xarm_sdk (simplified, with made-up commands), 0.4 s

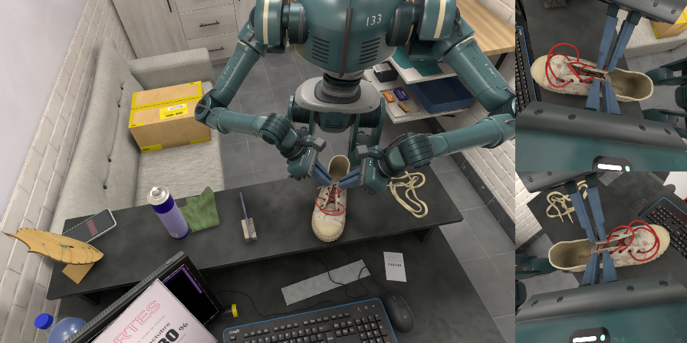R 426 -13 79, 8 64 -76, 99 -13 0, 8. L 432 34 80, -6 -64 -77, -100 9 1, 7. Base. Camera 951 -30 785, -59 -19 -79, -20 98 -9
right.set_servo_cartesian([425.6, -13.4, 79.2, 179.9, -40.5, 82.7])
right.set_gripper_position(61)
left.set_servo_cartesian([431.6, 33.8, 79.9, 179.1, -39.7, -94.3])
left.set_gripper_position(53)
base.move(0.0, 0.0, 0.0)

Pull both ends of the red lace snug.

right.set_servo_cartesian([425.4, -13.7, 79.2, 179.9, -40.4, 82.7])
right.set_gripper_position(0)
left.set_servo_cartesian([431.8, 33.7, 78.8, 179.1, -39.7, -94.3])
left.set_gripper_position(0)
